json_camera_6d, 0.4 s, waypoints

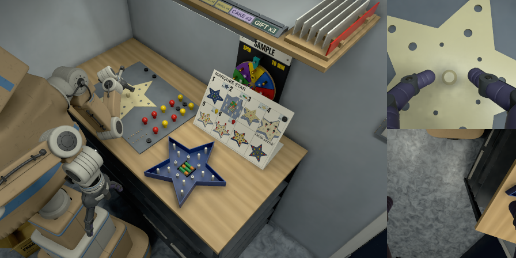R -253 231 852, -1 64 77, 41 -70 59, 126, tips 0 -74 146, 0 74 147. L -355 -212 1579, 17 14 98, 95 26 -20, 36, tips 0 26 146, 0 -26 146. Base. Camera 1158, 1 -64 -77
{"right": {"position": [-0.253, 0.231, 0.852], "rotation": [-0.913, -0.323, 0.250, 0.408, -0.700, 0.586], "gripper": 0.126, "thumb": [0.000, -0.074, 0.146], "index": [0.000, 0.074, 0.147]}, "left": {"position": [-0.355, -0.212, 1.579], "rotation": [0.279, -0.956, 0.087, 0.945, 0.258, -0.200], "gripper": 0.036, "thumb": [0.000, 0.026, 0.146], "index": [0.000, -0.026, 0.146]}, "base": [0.000, 0.000, 0.000]}

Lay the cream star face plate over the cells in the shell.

{"right": {"position": [-0.254, 0.235, 0.857], "rotation": [-0.913, -0.322, 0.250, 0.408, -0.701, 0.585], "gripper": 0.126, "thumb": [0.000, -0.074, 0.146], "index": [0.000, 0.074, 0.147]}, "left": {"position": [-0.356, -0.207, 1.585], "rotation": [0.279, -0.956, 0.090, 0.946, 0.257, -0.198], "gripper": 0.036, "thumb": [0.000, 0.026, 0.146], "index": [0.000, -0.026, 0.147]}, "base": [0.000, 0.000, 0.000]}
